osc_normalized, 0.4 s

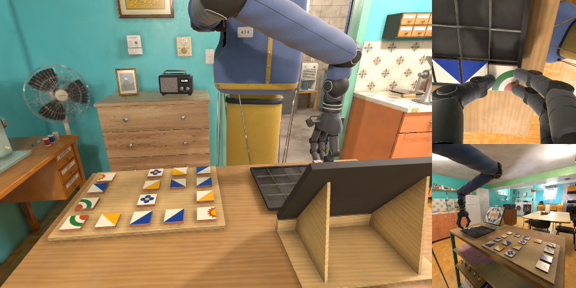R 410 261 910, 0 0 -100, -97 -25 0, 28, tips 0 -26 176, 15 25 178, -15 25 178. Camera 1231 0 1296, -91 -15 -39, -16 99 -2

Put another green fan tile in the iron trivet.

[0.001, 0.006, -0.020, -0.002, 0.001, -0.007, 0.82, 0.000, 0.000, 0.000, 0.000, 0.000, 0.000, 0.000, 0.000, 0.000]
